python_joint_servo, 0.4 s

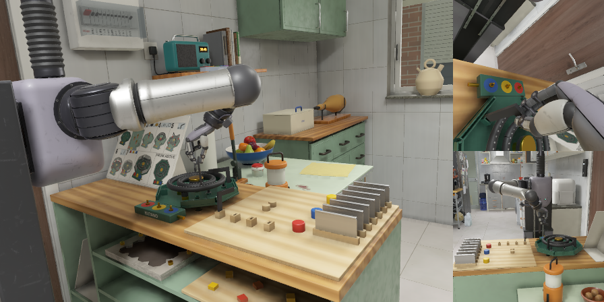R joints 98 43 76 95 -46 -74 -89, 427 -44 160, 3 6 -100, -66 75 3, 1, tips 13 32 105, 20 46 106, 6 46 105, -8 34 49. Torso joints 838. Base. Camera -287 -789 390, 74 65 -20, 65 -76 -8
arm.servo_j([1.717, 0.742, 1.325, 1.666, -0.799, -1.290, -1.558])
arm.gripper.move(0.001)
arm.move_thumb(0.013, 0.032, 0.105)
arm.move_index(0.020, 0.046, 0.106)
arm.move_middle(0.006, 0.046, 0.105)
arm.move_ring(-0.008, 0.034, 0.049)
torso.move(0.838)
base.move(0.000, 0.000, 0.000)

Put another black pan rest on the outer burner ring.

arm.servo_j([1.650, 0.657, 1.320, 1.607, -0.821, -1.273, -1.644])
arm.gripper.move(0.000)
arm.move_thumb(0.014, 0.047, 0.098)
arm.move_index(0.018, 0.038, 0.103)
arm.move_middle(0.004, 0.040, 0.102)
arm.move_ring(-0.008, 0.036, 0.047)
torso.move(0.833)
